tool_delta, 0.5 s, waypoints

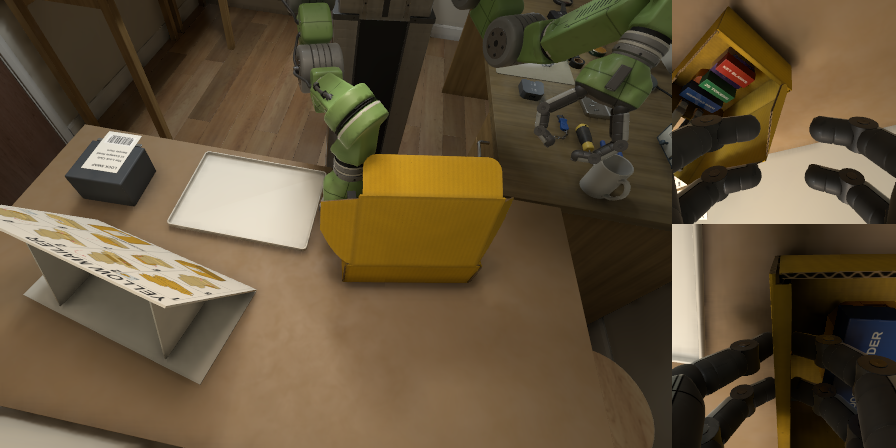R 51 591 392, 1 99 -15, 100 0 3, 4, tips 19 -11 145, 18 9 144, -18 9 144, -18 -11 144. L 381 387 416, -35 85 -39, 75 0 -66, 30, tips 19 23 130, 18 -23 131, -18 -23 131, -18 23 131. Base. Camera 642, 5 82 56, 100 -6 0

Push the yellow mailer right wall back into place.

R507499499501500503496t500514493i500481490m500482490r500520490 L500500500500500500501t500500500i500499499m500499499r500500500 B500500500
